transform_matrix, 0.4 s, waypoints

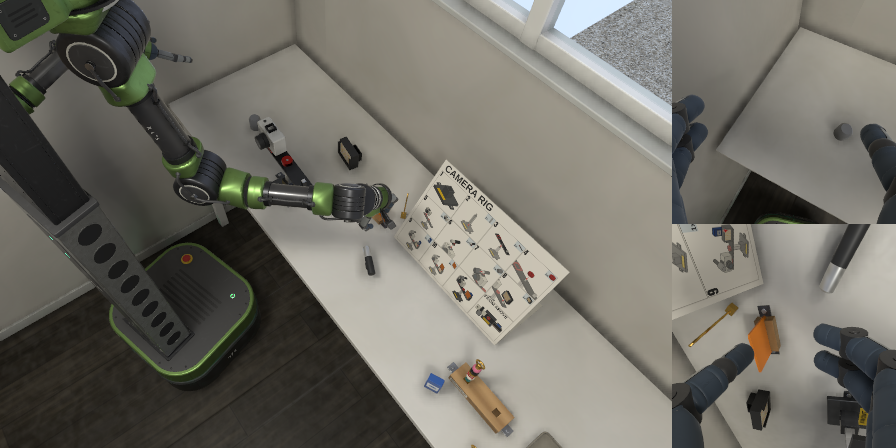R 415 -595 976, 25 6 -97, -92 31 -23, 46, tips 0 -32 146, 12 31 146, -12 31 146. L 412 175 1130, 76 11 -64, 14 -99 0, 120, tips 0 70 145, 12 -68 147, -12 -68 147. Base. Camera -234 -967 2124, 41 33 -85, 62 -78 0
right matrix: -0.285 -0.924 0.254 0.415 -0.950 0.308 0.058 -0.595 -0.132 -0.225 -0.965 0.976; gripper: 0.046; thumb: 0.000 -0.032 0.146; index: 0.012 0.031 0.146; middle: -0.012 0.031 0.146
left matrix: 0.638 0.140 0.757 0.412 0.088 -0.990 0.109 0.175 0.765 -0.003 -0.644 1.130; gripper: 0.120; thumb: 0.000 0.070 0.145; index: 0.012 -0.068 0.147; middle: -0.012 -0.068 0.147
base: 0.000 0.000 0.000

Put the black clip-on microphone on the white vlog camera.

right matrix: -0.649 -0.740 0.176 0.346 -0.715 0.673 0.191 -0.639 -0.260 -0.002 -0.966 0.920; index: 0.012 0.031 0.147; middle: -0.012 0.031 0.147
left matrix: 0.638 0.140 0.758 0.412 0.088 -0.990 0.109 0.175 0.765 -0.003 -0.644 1.130; thumb: 0.000 0.069 0.145; index: 0.012 -0.067 0.147
